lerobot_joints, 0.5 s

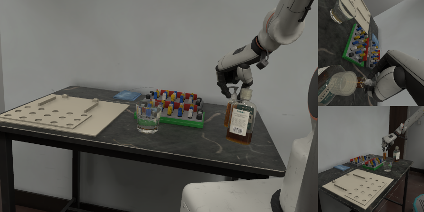R joints 22 15 117 68 27 -145, 659 -158 867, 33 -35 -88, 75 66 2, 8, tips 22 45 176, 23 85 178, 9 63 92, -14 59 82, -31 59 74. Torso joints 428. Base. Camera -210 344 1078, 93 -26 -27, -24 -97 9
{"j1.pos": 21.8, "j2.pos": 14.8, "j3.pos": 117.1, "j4.pos": 68.2, "j5.pos": 26.5, "j6.pos": -144.7, "grip.pos": 6, "thumb_x.pos": 21.8, "thumb_y.pos": 44.7, "thumb_z.pos": 176.4, "index_x.pos": 22.5, "index_y.pos": 85.1, "index_z.pos": 178.3, "middle_x.pos": 9.3, "middle_y.pos": 63.0, "middle_z.pos": 91.8, "ring_x.pos": -14.5, "ring_y.pos": 59.5, "ring_z.pos": 81.5, "little_x.pos": -30.8, "little_y.pos": 58.5, "little_z.pos": 74.0, "t1.pos": 428.4, "forward.pos": 0.0, "left.pos": 0.0, "turn_left.pos": 0.0}

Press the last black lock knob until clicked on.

{"j1.pos": 21.8, "j2.pos": 14.8, "j3.pos": 117.1, "j4.pos": 68.1, "j5.pos": 26.5, "j6.pos": -144.6, "grip.pos": 12, "thumb_x.pos": 21.6, "thumb_y.pos": 38.0, "thumb_z.pos": 176.6, "index_x.pos": 21.1, "index_y.pos": 92.7, "index_z.pos": 178.5, "middle_x.pos": 9.3, "middle_y.pos": 62.9, "middle_z.pos": 93.2, "ring_x.pos": -14.6, "ring_y.pos": 59.2, "ring_z.pos": 82.9, "little_x.pos": -30.5, "little_y.pos": 58.0, "little_z.pos": 74.9, "t1.pos": 428.4, "forward.pos": 0.0, "left.pos": 0.1, "turn_left.pos": 0.0}
